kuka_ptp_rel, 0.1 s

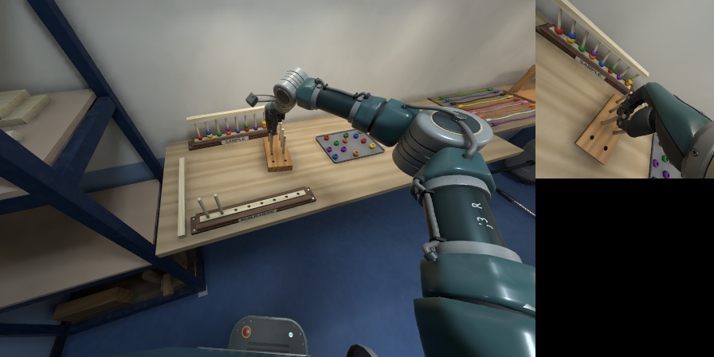R joints 95 21 -93 72 73 -59 37, 701 14 1033, 1 -1 -100, 94 34 1, 2, tips 15 37 124, 23 54 125, 7 54 126, -10 40 60, -21 40 55. Torso joints 703. Base. Camera 133 2 1421, 65 3 -76, 5 -100 0

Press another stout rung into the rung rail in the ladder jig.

PTP_REL {A1 1.54, A2 1.03, A3 -1.56, A4 5.20, A5 -0.86, A6 -0.66, A7 4.67}
GRIP(0.0)
SET_torso({t1 -2.1})
